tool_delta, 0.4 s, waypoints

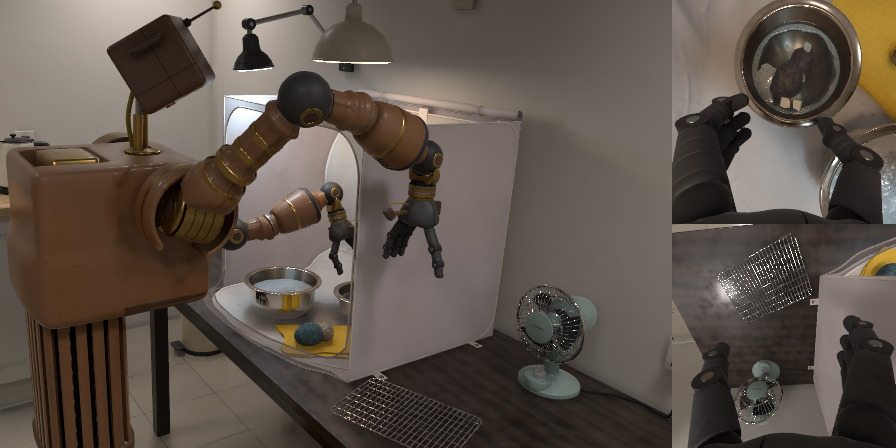R 203 453 1320, 0 100 0, -58 0 81, 126, tips 0 -75 145, 23 74 147, 0 74 147, -23 74 147. L 84 665 1859, 32 92 -21, -72 9 -68, 79, tips 0 50 145, 23 -47 147, 0 -47 147, -23 -47 147. Camera 816, 2 28 96, 100 -6 0

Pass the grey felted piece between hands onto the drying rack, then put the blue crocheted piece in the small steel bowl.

R500500500 L555506517495515555501t500500500i500499500m500499500r500499500
